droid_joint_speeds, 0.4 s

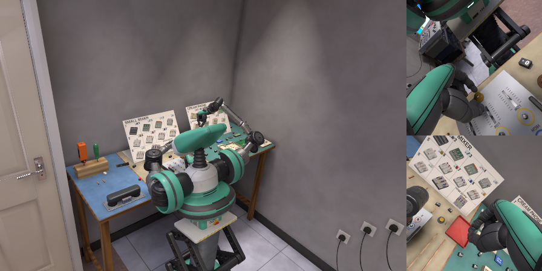R joints 130 79 -79 108 95 -90 21, 470 -335 292, 2 1 -100, 98 17 2, 0, tips 15 41 123, 17 53 125, 7 44 68, -10 41 61, -21 41 55. L joints 101 -17 -90 55 124 -104 -110, 361 -170 47, 1 0 -100, 99 -12 1, 14, tips 15 -26 124, 15 -67 126, 6 -43 74, -10 -40 66, -21 -39 60. Torso joints 190. Base. Camera -785 764 1065, 66 -60 -45, -63 -77 8

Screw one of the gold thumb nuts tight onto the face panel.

[0.00, 0.01, 0.00, 0.01, 0.00, 0.01, 0.00, 1.00, 0.000, 0.000, 0.000, 0.000, 0.000, 0.000, 0.000, 0.000, 0.000, 0.000, 0.000, 0.000, 0.000, 0.000, 0.000, -0.01, 0.61, 0.00, 0.78, 0.06, 0.97, 1.29, 0.87, 0.002, -0.002, 0.000, 0.000, 0.000, 0.000, 0.000, 0.000, 0.000, 0.000, 0.000, 0.000, 0.000, 0.000, 0.000, 0.002, 0.000, 0.000, 0.000]
